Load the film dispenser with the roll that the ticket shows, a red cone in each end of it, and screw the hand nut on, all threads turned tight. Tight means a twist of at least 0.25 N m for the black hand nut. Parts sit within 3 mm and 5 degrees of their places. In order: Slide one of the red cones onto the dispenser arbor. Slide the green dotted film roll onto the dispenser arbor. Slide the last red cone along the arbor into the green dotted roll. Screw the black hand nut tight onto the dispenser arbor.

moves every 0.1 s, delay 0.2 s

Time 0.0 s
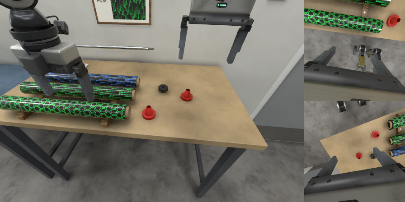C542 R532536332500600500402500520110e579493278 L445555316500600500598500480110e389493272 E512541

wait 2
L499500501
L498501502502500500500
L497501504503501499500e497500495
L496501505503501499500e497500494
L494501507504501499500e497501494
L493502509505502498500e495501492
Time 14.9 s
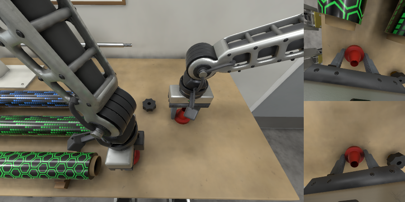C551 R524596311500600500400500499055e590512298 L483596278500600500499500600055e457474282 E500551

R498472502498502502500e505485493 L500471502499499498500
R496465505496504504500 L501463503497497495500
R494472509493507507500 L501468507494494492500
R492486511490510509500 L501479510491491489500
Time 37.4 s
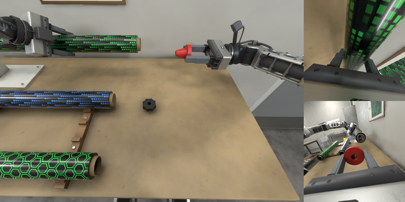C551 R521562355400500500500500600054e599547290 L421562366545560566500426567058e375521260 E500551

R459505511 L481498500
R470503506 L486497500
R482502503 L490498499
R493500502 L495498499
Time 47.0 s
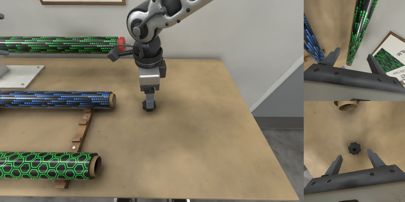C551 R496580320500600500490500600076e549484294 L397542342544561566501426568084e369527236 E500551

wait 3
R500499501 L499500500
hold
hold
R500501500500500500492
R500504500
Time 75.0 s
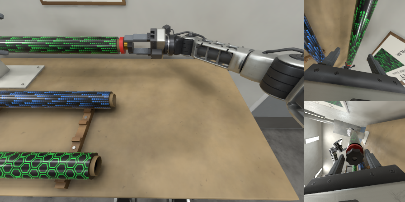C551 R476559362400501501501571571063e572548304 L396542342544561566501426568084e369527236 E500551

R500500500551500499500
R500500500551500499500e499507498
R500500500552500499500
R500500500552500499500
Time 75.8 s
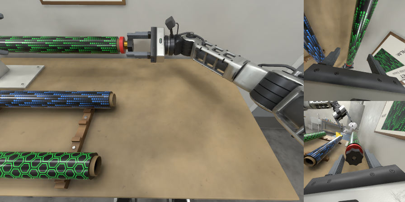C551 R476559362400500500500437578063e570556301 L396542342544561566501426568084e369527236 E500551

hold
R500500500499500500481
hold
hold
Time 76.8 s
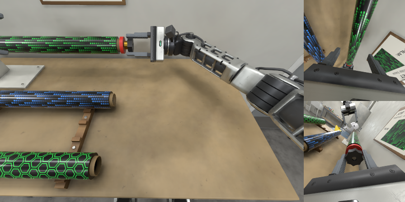C551 R476559362400500500500435576049e570555302 L396542342544561566501426568084e369527236 E500551

R500500500445500500500
R500500500445500500500
R500500500445500500500
R500500500445500500500e501486505
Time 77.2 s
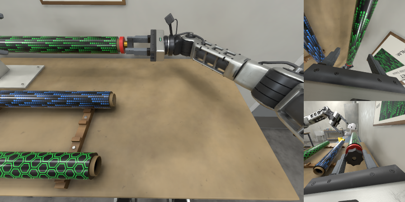C551 R476559362400500500500502600049e571552303 L396542342544561566501426568084e369527236 E500551

R500500500445499500500
R500500500445499500500
R500500500445499500500
R500500500445500500500
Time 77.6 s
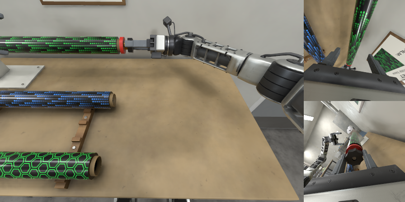C551 R475559362400500500500575566049e572547304 L396542342544561566501426568084e369527236 E500551

R500500500445500500500
R500500500445500500500e499487503
R500500500446500500500
R500500500446499500500
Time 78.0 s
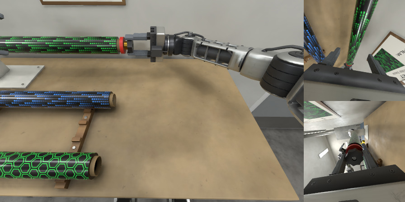C551 R475559362400500500500597478049e571543305 L396542342544561566501426568084e369527236 E500551

R500500500445499500500
R500500500445500500500
R500500500445500500500e497488503
R500500500445499501500
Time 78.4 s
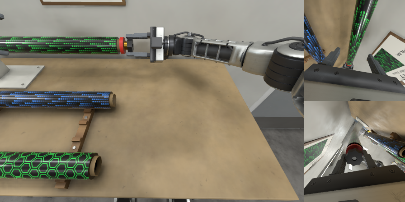C551 R475559362400500500500558418049e571539306 L396542342544561566501426568084e369527236 E500551

R500500500445499501500
R501500500445499500500
R501500500445499501500
R501500500445499501500e494489502
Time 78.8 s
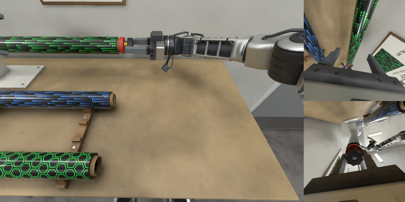C551 R475559362400500500500468405049e570535307 L396542342544561566501426568084e369527236 E500551

R500500500445499501500
R500500500445499501500
R501500501448500501500
R501500501465500501500
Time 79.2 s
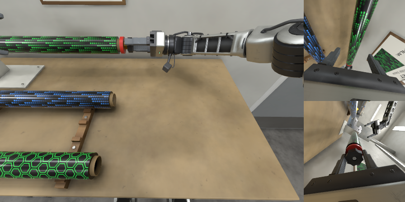C551 R475559362400500501500413451049e568530307 L396542342544561566501426568084e369527236 E500551

R501500501484500500514
R501500501494500500500
hold
hold
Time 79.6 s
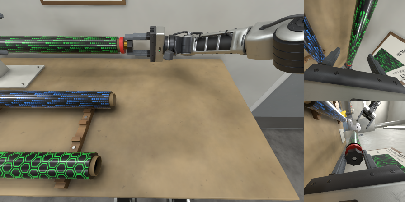C551 R475559362400500501500400493049e567529307 L396542342544561566501426568084e369527236 E500551

hold
hold
R500500499504499500500
R499500499522499500500
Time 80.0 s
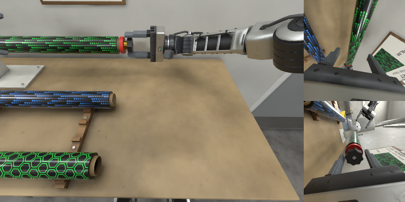C551 R476559362400500501500400494063e567529307 L396542342544561566501426568084e369527236 E500551

R499501499542500500500e501504500
R500501500550500500500
R500500500551500499500
R501500500552501499500
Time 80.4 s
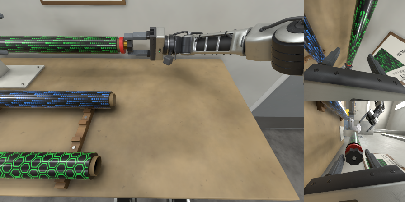C551 R475559362400499500500412453063e567531307 L396542342544561566501426568084e369527236 E500551

R500500500552500500500
R500500500551500500500
R500500500551500499500
R500500500551500499500
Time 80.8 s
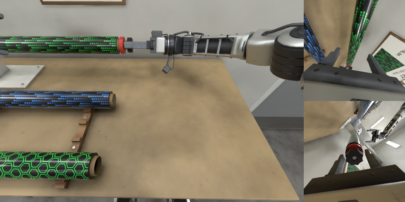C551 R475559362400499500500471404063e569535307 L396542342544561566501426568084e369527236 E500551

R500500500552500500500e501506499
R500500500552500500500
R500499500551500499500
R500501500551500499500
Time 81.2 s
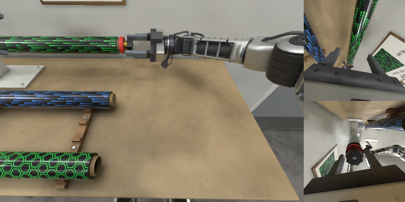C551 R475559362400500499500556417063e570538306 L396542342544561566501426568084e369527236 E500551

R500500500551500500500
R500500500551500500500
R500500500552500500500
R500500500552500500500e501507498
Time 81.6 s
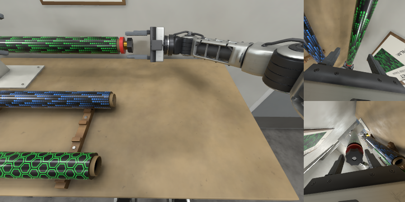C551 R475559362400500500500598480063e571543305 L396542342544561566501426568084e369527236 E500551

R500500500551500500500
R500499500551500500500
R500500500551500499500
R500501500551500499500
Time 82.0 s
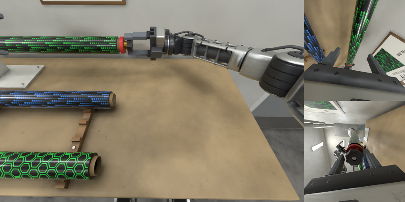C551 R475559362400500500500583555063e571546304 L396542342544561566501426568084e369527236 E500551

R500500500552500500500
R500500500552500500500e499508497
R500500500548500500500
R500500500529500500500
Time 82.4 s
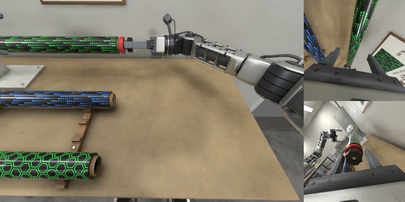C551 R475559362400500500500529596063e571551303 L396542342544561566501426568084e369527236 E500551

R500501500510500500500
hold
R499499500499500500474
R499499500499500500500
